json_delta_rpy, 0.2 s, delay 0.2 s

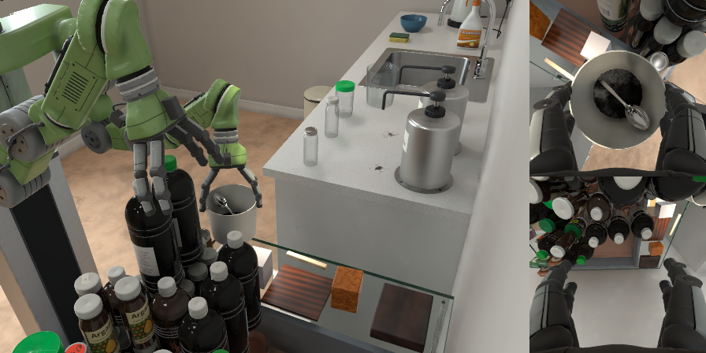R 678 -184 426, 34 0 -94, 0 100 0, 126, tips 18 -74 147, 18 74 147, -18 74 147, -18 -74 147. L 576 99 157, 18 -32 -93, -87 -50 0, 120, tips 19 70 148, 18 -67 148, -18 -64 148, -18 68 149. Camera 1072 -664 830, -39 74 -55, 90 44 -4

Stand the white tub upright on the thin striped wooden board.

{"left": {"position": {"x": 8.7, "y": 0.0, "z": 7.9}, "rotation": {"roll": 0.0, "pitch": 0.1, "yaw": 3.0}, "grip": 0.84}}
